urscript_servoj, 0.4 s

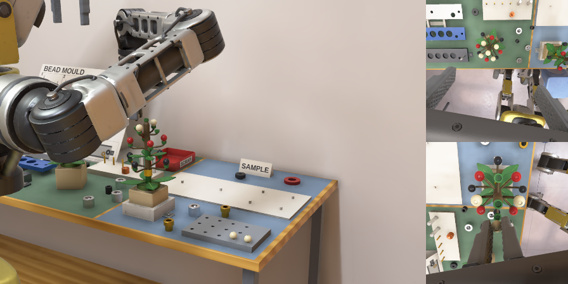R joints 114 6 -95 85 -66 90 139, 403 42 236, 0 0 -100, -88 -48 0, 14. L joints 153 40 -124 76 132 -112 31, 400 280 442, 0 0 -100, 0 -100 0, 110. Torso joints 351. Base. Camera -400 -930 527, 71 65 -28, 67 -74 0
servoj([1.9830, 0.1098, -1.6560, 1.4829, -1.1581, 1.5753, 2.4260]) # right
rq_move(223) # right
servoj([2.6767, 0.6930, -2.1597, 1.3310, 2.2979, -1.9631, 0.5328]) # left
rq_move(0) # left
set_torso([0.351])
set_base([0.000, 0.000, 0.0000])

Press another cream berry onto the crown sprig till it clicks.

servoj([1.9517, 0.1113, -1.6816, 1.5118, -1.1872, 1.5355, 2.4415]) # right
rq_move(238) # right
servoj([2.6760, 0.6931, -2.1599, 1.3301, 2.2975, -1.9630, 0.5318]) # left
set_base([0.000, 0.000, 0.0002])
